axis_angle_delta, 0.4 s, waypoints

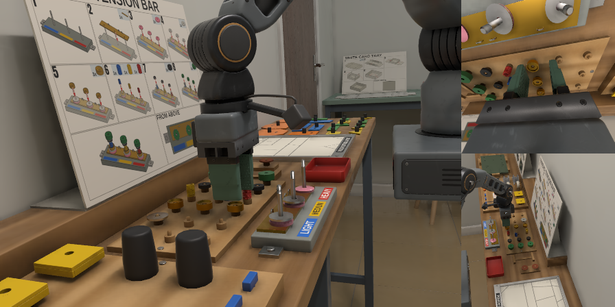R 386 381 47, -1 -1 -100, 2 100 -1, 39. Camera 182 906 202, 36 -91 -19, -93 -35 -8

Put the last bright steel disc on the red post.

position: 9.7 3.8 -0.1; rotation: 0.66 -0.75 0.11 0.3
